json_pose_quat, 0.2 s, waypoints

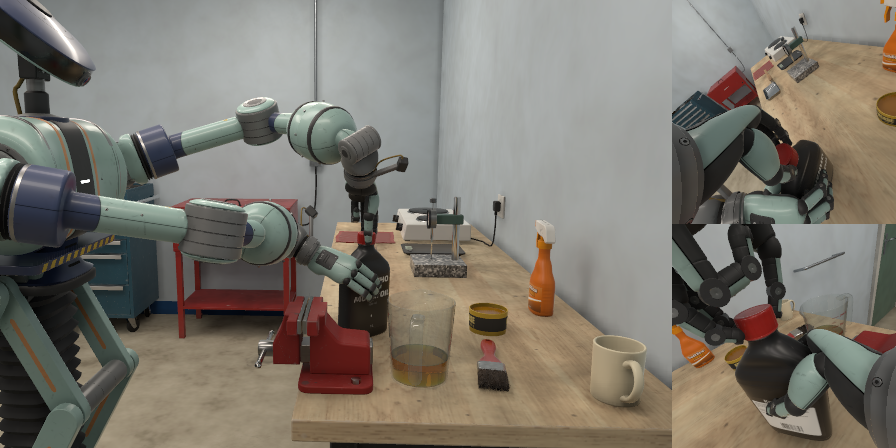R 619 215 114, 59 48 -65, 62 -78 0, 49, tips 15 7 125, 21 71 125, 4 72 125, -12 72 121. L 618 215 221, 1 1 -100, -4 -100 -1, 30, tips 16 -24 124, 25 -67 125, 6 -71 125, -10 -40 63. Camera 594 -943 439, -4 99 -16, 100 4 0
{"right": {"position": [0.619, 0.215, 0.114], "rotation": [0.140, -0.857, -0.299, -0.396], "gripper": 0.049, "thumb": [0.015, 0.007, 0.125], "index": [0.021, 0.071, 0.125], "middle": [0.004, 0.072, 0.125], "ring": [-0.012, 0.072, 0.121]}, "left": {"position": [0.618, 0.215, 0.221], "rotation": [0.003, -1.000, 0.022, -0.003], "gripper": 0.030, "thumb": [0.016, -0.024, 0.124], "index": [0.025, -0.067, 0.125], "middle": [0.006, -0.071, 0.125], "ring": [-0.010, -0.040, 0.063]}}

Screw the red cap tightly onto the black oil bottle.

{"right": {"position": [0.620, 0.215, 0.109], "rotation": [0.139, -0.858, -0.299, -0.393], "gripper": 0.035, "thumb": [0.014, 0.050, 0.115], "index": [0.020, 0.051, 0.119], "middle": [0.005, 0.058, 0.121], "ring": [-0.012, 0.067, 0.120]}, "left": {"position": [0.618, 0.215, 0.219], "rotation": [0.002, -0.971, 0.239, 0.000], "gripper": 0.015, "thumb": [0.020, -0.060, 0.109], "index": [0.021, -0.046, 0.118], "middle": [0.006, -0.050, 0.117], "ring": [-0.010, -0.040, 0.061]}}
